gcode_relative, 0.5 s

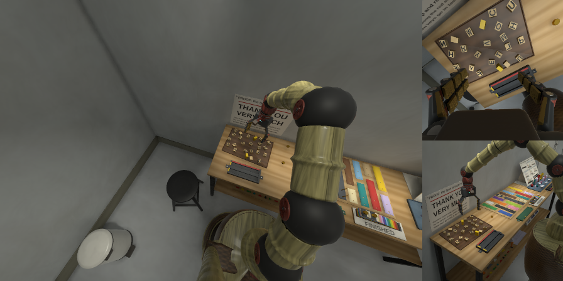R 632 76 199, -11 6 -99, -55 -83 1, 112. Base. Camera 47 211 956, 52 14 -84, 26 -96 0

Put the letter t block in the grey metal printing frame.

G91 G1 X-14.0 Y-19.8 Z-100.8 A-3.2 B-4.9 C-28.0 S49.3
